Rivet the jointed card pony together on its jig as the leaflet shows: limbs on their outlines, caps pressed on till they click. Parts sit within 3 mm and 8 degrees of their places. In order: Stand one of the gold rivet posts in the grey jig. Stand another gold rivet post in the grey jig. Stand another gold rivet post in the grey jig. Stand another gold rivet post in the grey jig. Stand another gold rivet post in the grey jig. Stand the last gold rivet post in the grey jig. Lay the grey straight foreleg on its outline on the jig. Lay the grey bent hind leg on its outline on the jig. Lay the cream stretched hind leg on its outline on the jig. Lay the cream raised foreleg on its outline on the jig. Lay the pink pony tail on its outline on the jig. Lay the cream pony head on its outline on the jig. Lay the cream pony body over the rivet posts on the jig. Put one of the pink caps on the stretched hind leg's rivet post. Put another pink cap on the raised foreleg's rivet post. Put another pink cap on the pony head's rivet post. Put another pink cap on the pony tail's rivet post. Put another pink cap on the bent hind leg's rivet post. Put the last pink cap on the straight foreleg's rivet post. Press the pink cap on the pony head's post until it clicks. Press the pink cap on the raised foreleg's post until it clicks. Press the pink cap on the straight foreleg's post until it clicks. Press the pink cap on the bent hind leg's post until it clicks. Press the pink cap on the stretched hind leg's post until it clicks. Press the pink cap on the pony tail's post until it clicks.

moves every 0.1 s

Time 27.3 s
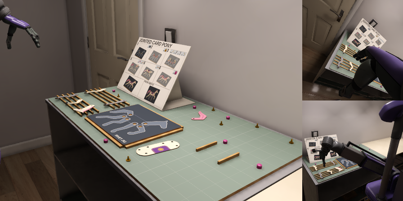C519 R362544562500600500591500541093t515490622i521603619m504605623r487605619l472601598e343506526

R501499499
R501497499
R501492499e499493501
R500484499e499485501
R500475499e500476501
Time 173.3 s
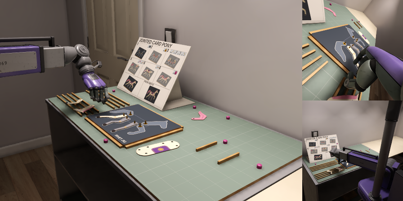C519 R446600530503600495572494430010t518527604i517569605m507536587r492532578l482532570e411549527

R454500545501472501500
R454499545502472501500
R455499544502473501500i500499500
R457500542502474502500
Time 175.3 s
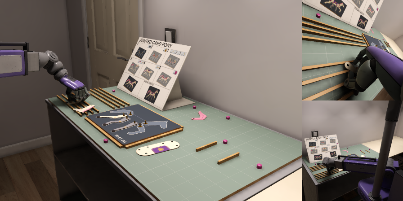C519 R417609559503600499599497483010t518527604i517568605m507536587r492532578l482532570e380556536

hold
Rt500501500i500498500
Rt500505500i501495500
Ri501495499
Ri501495499
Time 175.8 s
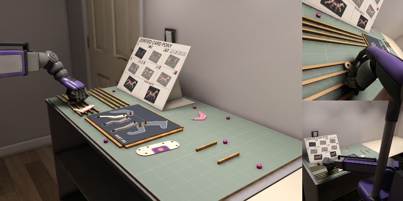C519 R417609559503600500599497483004t518531604i518563605m507536587r492532578l482532570e380556536

Ri501495499
Rt500502500i500495499
Rt500500499i499500500
Ri500498499m500500499r500499499l501500500
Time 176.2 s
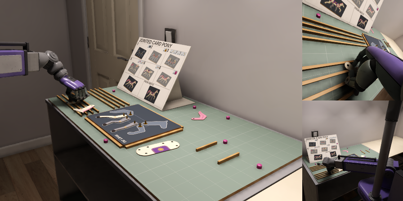C519 R417609559503600500599497483001t518532604i519560604m507536587r492532578l482532570e380556536

Rt500502498i500497498m500498496r500499496l501499496
R500498499t500504498i501496498l502499496
R500497499i501496498m500498496r500499496l502499496
Rm500498496r500499496l501499496
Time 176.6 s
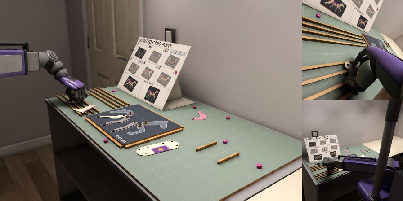C519 R417609559503600500599497483000t518534604i519560604m507534582r492530574l483531565e380556536

Rm500498496r500499496l501499496
Rt500502498m500499496r500499496l501500497
Rm500499496r500499496l501500498
hold
R501493499m500500497r500499496l500501498
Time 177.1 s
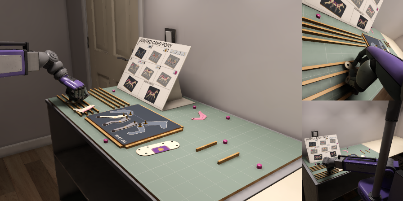C519 R417609559503600500599497483000t518534604i519560604m507532577r492529569l484530561e380556536

R501484499
R508476493499498501500
R520474483498496501500m500500497r499500498
R535478472497495500500
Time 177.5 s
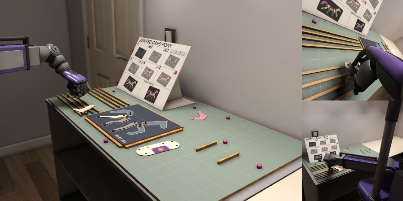C519 R422600555502600498599498486000t518534604i519560604m507532573r492528567l483531559e382550534

R546487463496493500500
R552496457495492499500
R554499454494491499500
R554500452494491499500
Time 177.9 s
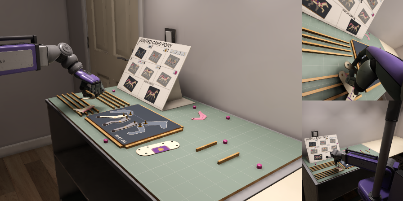C519 R441598540503600492600497497000t518534604i519560604m507532572r492528567l483531559e396547521

R553500451494491499500
R552500451495492498500
R550500450495492498500
R550500448495492498500
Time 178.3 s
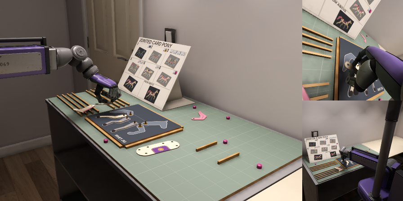C519 R460598522505599486600496508000t518534604i519560604m507532572r492528567l483531559e411547507

R549500447495491498500
R547500446495491498500
R546500445495492497500
R544501445494492497500
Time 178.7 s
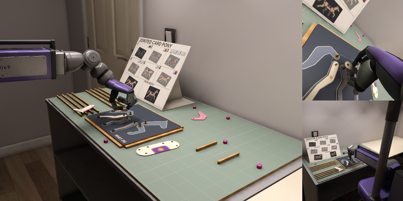C519 R478599502509598480598495520000t518534604i519560604m507532572r492528567l483531559e425548491

R541503447495492497500
R535506454495493498500
R527508464497494498500
R518507477
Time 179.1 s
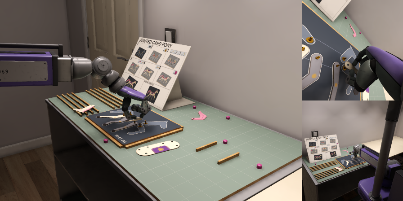C519 R491601486513596476596495529000t518534604i519560604m507532572r492528567l483531559e436550477

R509503488499498499500
hold
hold
R499500499
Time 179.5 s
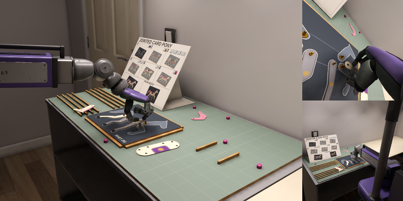C519 R492601484513596476595494530000t518534604i519560604m507532572r492528567l483531559e437551475

hold
hold
R499503500
R499507500500501499500
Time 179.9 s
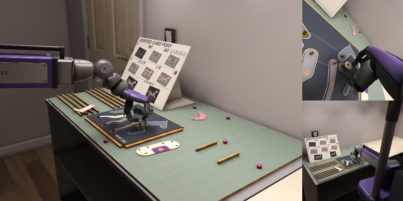C519 R492602484513596476595494529000t518534604i519560604m507532572r492528567l483531559e437552475

R499509500
R499508500
R499506500
R499504499
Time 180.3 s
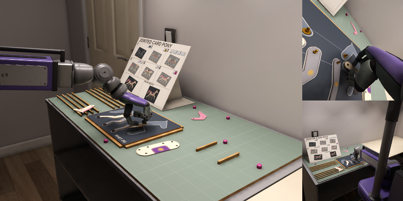C519 R492605485514596476596493529000t518534604i519560604m507532572r492528567l483531559e437554475

R500502499501500501500
R500502498504500502500
R500503497509500503500
R500503496514500504500
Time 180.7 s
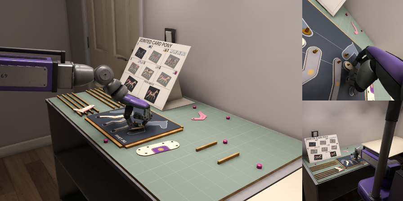C519 R492607484511598482596494528000t518534604i519560604m507532572r492528567l483531559e438555473

R500503497517500504500
R501502497516500504500
R500501498511500502500
hold
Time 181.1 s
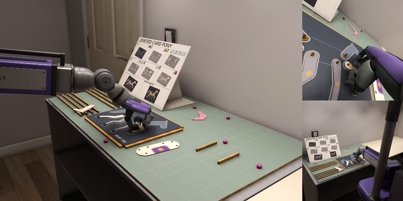C519 R492608484507600499596493527000t518534604i519560604m507532572r492528567l483531559e439556466

hold
hold
R500501499t500507496i502489493m500501502r500501499l501500502
Rt500508496m500500502r500501500
R500501500t500503498i501496498m500500501l500500501
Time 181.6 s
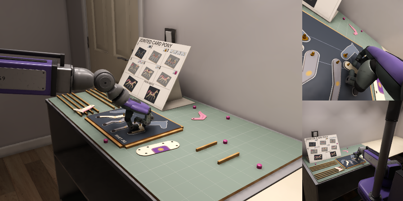C519 R492608484507600500596493527000t518534605i519560604m507533574r492529567l483531559e439556466

Rt500500499i500501500m500500499r500499499l500500499
Rt500499499r500499499l500500499
Rt500498500i500501500
Rt500497500i500503500m500500501r500500501l500500501
